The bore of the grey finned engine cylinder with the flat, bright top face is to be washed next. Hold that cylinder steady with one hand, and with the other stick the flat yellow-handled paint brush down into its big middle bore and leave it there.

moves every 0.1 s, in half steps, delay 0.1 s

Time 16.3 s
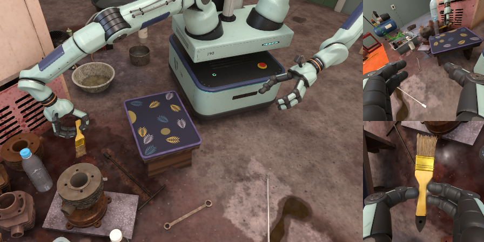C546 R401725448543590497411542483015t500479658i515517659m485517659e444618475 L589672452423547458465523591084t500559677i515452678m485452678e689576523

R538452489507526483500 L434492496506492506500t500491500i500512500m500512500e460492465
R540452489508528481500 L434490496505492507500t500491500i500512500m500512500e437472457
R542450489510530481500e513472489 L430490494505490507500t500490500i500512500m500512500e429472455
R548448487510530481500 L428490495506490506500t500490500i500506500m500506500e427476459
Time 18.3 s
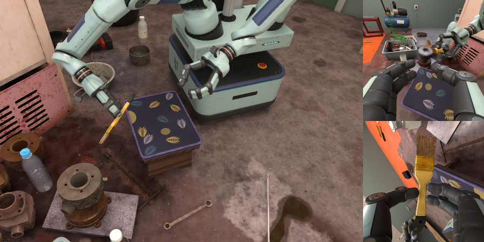C546 R451684431568557453491570571015t500479658i515517659m485517659e467583465 L509662448428540443434487574036t500530676i515472678m485472678e614563500

R534496487508528481500 L425494492510486510500e398490529
R526498489508522484500 L434494492509486509500e401488537
R518500492506516489500 L449498493507488508500e403488546
R513500493504512493500t500511495i500490495m500490496 L456500493508490506500e399486557
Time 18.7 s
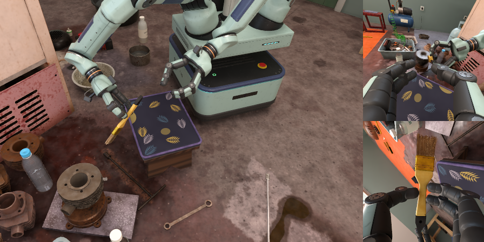C546 R458683428564552444514565575015t500479658i515517659m485517659e472582462 L495661446431539439429477567036t500530676i515472678m485472678e593561506

R510498494504510493500 L459498492508490506500e392488569
R509500496503508495500 L462500491507488508500e388498578
R506500497502506496500 L462502491507488508500e388510583
R504500497501504498500 L470502493506490506500e409514572
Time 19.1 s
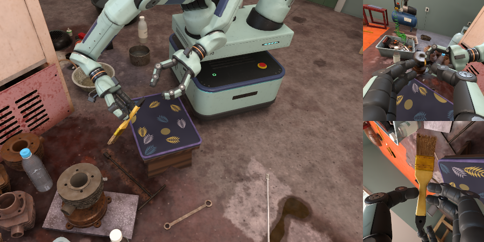C546 R460683427562550440522562575015t500479659i515516659m485516660e474582461 L486661444433538437426469560036t500530676i515472678m485472678e571560520

L480500494503492504500e438514553
L491500495e466508529
L496500498500498500500e486504513
Le495500504
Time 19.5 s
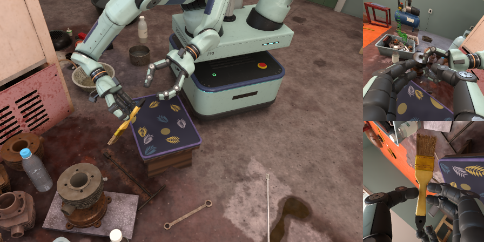C546 R460683427562550439523562575015t500479659i515516659m485516660e475582461 L482661443434538435424466556036t500530676i515472678m485472678e557562531

hold
Lt500499500i500501500m500501500
L498504499t500496500i500504500m500504500
L493506496t500497499i500503499m500503499e486510509
